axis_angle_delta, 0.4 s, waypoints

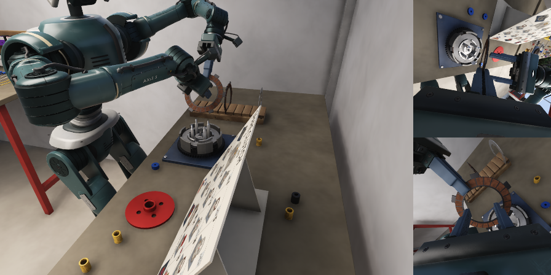R 424 15 220, 0 77 -63, 86 -32 -39, 51. L 425 75 247, 0 -64 -77, 0 -77 64, 3. Base. Camera 689 -748 531, -27 81 -52, 95 30 -3

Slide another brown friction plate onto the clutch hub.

right position: 0.1 0.8 -0.7; rotation: -0.42 -0.74 0.52 0.9
left position: 0.0 0.0 0.0; gripper: 0.0
base: 0.0 0.0 0.0
